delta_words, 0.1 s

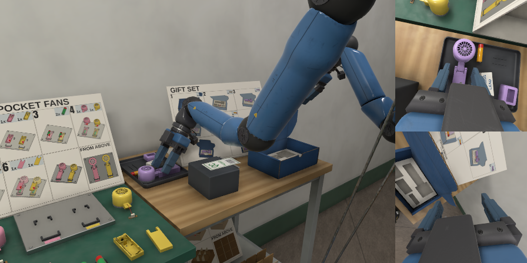R 386 215 1184, -50 77 40, -23 -56 80, 94. L -113 433 956, -46 82 -35, -60 0 80, 53. Base. Camera 468, 1 31 95, 100 -2 0

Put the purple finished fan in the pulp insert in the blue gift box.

R right 0 L right 1 down 5 tipaway 0 B500500500
